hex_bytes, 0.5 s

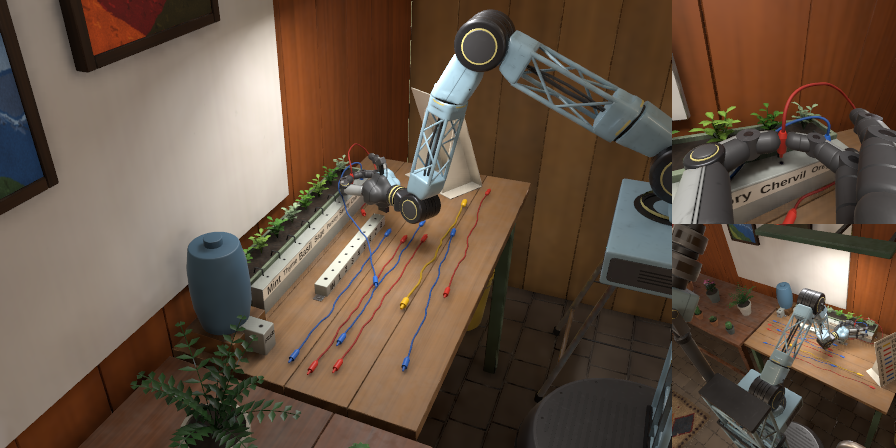R 15 830 1665, -65 5 76, 76 -1 65, 5, tips 0 -17 156, 30 95 177, 0 11 160, -30 99 175. Base. Camera 1750, -2 51 86, 100 3 0

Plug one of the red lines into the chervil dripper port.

793804821800800800FFF800800800800800800800800800800800800800800800
